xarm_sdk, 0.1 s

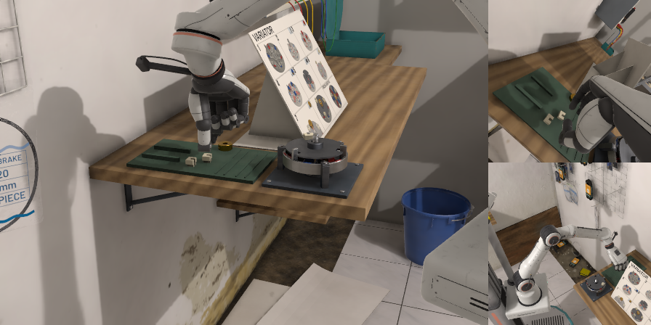R 723 89 43, -1 -1 -100, 54 -84 0, 14, tips 25 42 154, 25 92 157, 9 61 105, -14 57 94, -30 55 85. Base. Camera -137 880 473, 65 -67 -37, -72 -69 -1
arm.set_servo_cartesian([723.0, 88.6, 42.7, -179.9, 0.7, 32.8])
arm.set_gripper_position(85)
arm.move_thumb(24.7, 41.6, 154.4)
arm.move_index(24.6, 91.8, 156.9)
arm.move_middle(9.2, 61.3, 105.0)
arm.move_ring(-13.7, 57.3, 93.7)
arm.move_little(-30.2, 55.4, 84.8)
base.move(0.0, 0.0, 0.0)

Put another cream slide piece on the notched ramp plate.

arm.set_servo_cartesian([725.3, 89.0, 32.2, -179.9, 0.8, 32.8])
arm.set_gripper_position(83)
arm.move_thumb(24.7, 41.7, 154.4)
arm.move_index(24.7, 90.9, 156.7)
arm.move_middle(9.1, 61.4, 105.2)
arm.move_ring(-13.7, 57.4, 93.6)
arm.move_little(-29.4, 55.6, 84.3)
